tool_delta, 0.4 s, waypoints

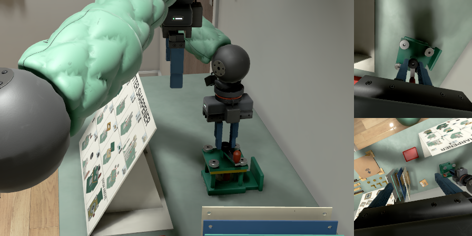R 3 402 959, 0 100 0, -7 0 100, 110. L 135 722 1251, 0 100 0, 97 0 23, 25. Camera 845, 1 46 89, 100 -2 0

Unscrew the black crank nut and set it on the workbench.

R500500500500500500500 L501500502500501394489
